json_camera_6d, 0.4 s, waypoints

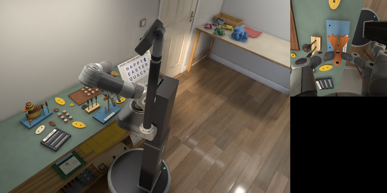R -294 2 1748, -6 75 66, 81 42 -41, 16, tips 0 -23 159, 30 95 176, 0 17 161, -30 95 176. Base. Camera 2202, 8 -74 -67
{"arm": {"position": [-0.294, 0.002, 1.748], "rotation": [0.587, -0.507, 0.632, 0.808, 0.423, -0.411], "gripper": 0.016, "thumb": [0.000, -0.023, 0.159], "index": [0.030, 0.095, 0.176], "middle": [0.000, 0.017, 0.161], "ring": [-0.030, 0.095, 0.176]}, "base": [0.000, 0.000, 0.000]}

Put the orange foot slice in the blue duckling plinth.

{"arm": {"position": [-0.295, 0.008, 1.754], "rotation": [0.588, -0.513, 0.626, 0.808, 0.422, -0.412], "gripper": 0.001, "thumb": [0.000, -0.009, 0.151], "index": [0.030, 0.095, 0.176], "middle": [0.000, -0.004, 0.148], "ring": [-0.030, 0.096, 0.176]}, "base": [0.000, 0.000, 0.000]}
